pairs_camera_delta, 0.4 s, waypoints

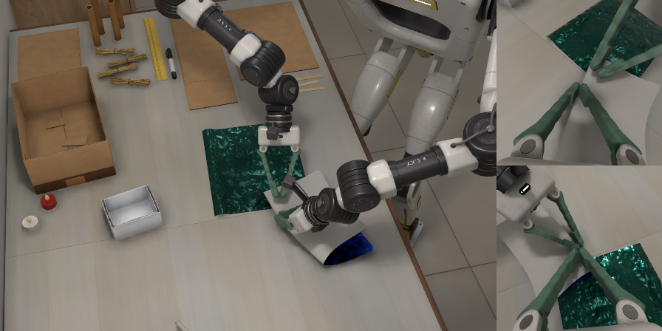R 76 66 1758, 1 99 16, -100 1 3, 0. L 84 130 1759, -43 17 88, 71 -54 45, 0. Camera 1422, -3 -66 -75

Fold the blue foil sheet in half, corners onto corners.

R: position x=-17 y=+25 z=+38 rotation rx=-0.5 ry=+0.1 rz=-0.1 | L: position x=+0 y=+2 z=+2 rotation rx=+0.0 ry=+0.1 rz=-0.1 grip=+1
